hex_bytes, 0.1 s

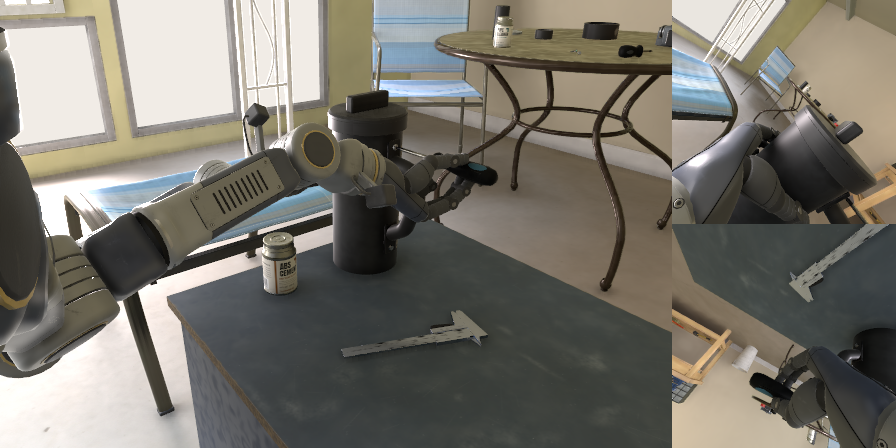R 169 246 699, 86 -28 44, 22 96 18, 16, tips 16 30 124, 24 61 126, 7 61 125, -10 43 56, -22 42 51. L 31 287 853, 98 13 14, 14 -1 -99, 96, tips 14 14 122, 21 -109 123, 4 -107 125, -12 -106 122, -27 -98 106. Camera 467, 0 42 91, 100 0 0

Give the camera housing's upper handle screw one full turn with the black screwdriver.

8078027FD69E8007B0FF38008008008008008008008008008008008008008008008008008008008008000DF7FE7BE8007FF8278007FF81B7FC80080E800800800800
